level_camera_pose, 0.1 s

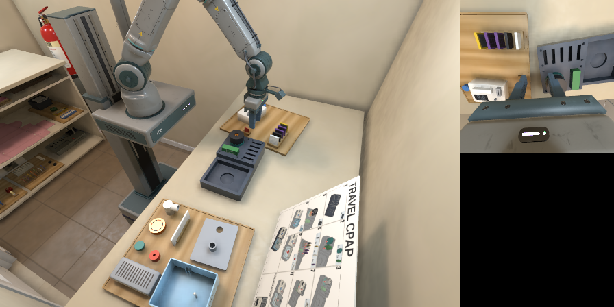R 85 534 703, 0 100 0, -48 0 -88, 43. Base. Camera 679, -2 71 70, 100 2 0
R521633426500600500452500412043 B500500500

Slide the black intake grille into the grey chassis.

R536640430500600500448500415017
